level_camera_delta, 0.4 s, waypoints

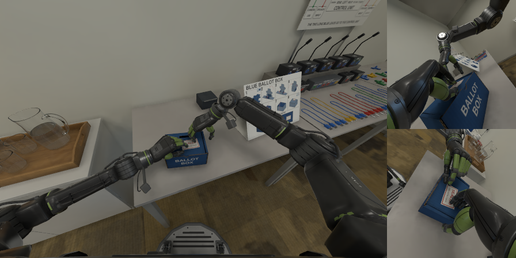R 42 460 383, 7 100 3, -99 7 -8, 59, tips 15 10 124, 21 83 125, 4 83 125, -12 84 122, -27 86 109. L -41 454 321, 65 62 44, -53 79 -32, 9, tips 15 -30 124, 15 -64 125, 6 -44 74, -10 -40 66, -22 -39 60. Base. Head 0 46. Camera 571, 0 72 70, 100 0 0

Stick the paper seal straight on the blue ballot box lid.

R506510501498500497498t500500500i501500500m500497501r500500500l500501500 L503503503499499500514t503513502i499500500m500500499r500500500l501500500 B500500500 E499500
